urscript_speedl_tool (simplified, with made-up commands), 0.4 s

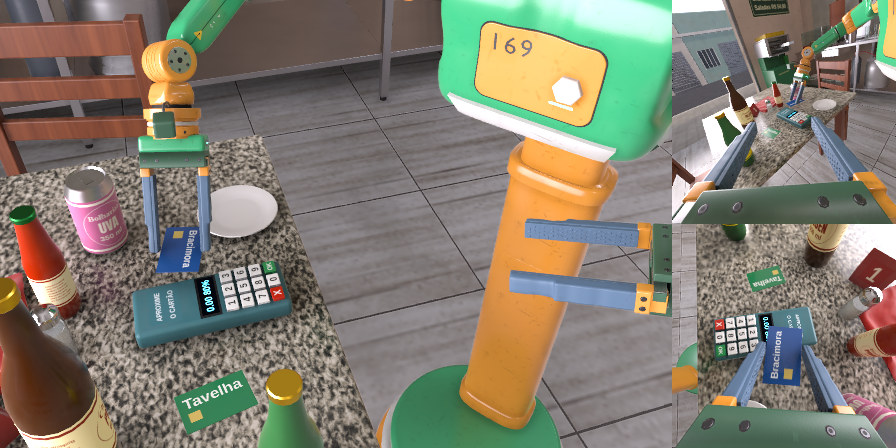R -205 562 600, 1 85 -53, -100 -1 -4, 54. L 176 403 414, -92 20 35, 38 15 91, 80. Camera 1402, 0 66 75, 100 1 0

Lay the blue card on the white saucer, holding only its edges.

right: speedl(in_tool([-0.158, -0.071, -0.100, -0.36, 0.00, 0.61]), a=5)
right: rq_move(99)
left: speedl(in_tool([-0.001, -0.003, -0.001, 0.00, 0.00, 0.00]), a=5)
left: rq_move(0)
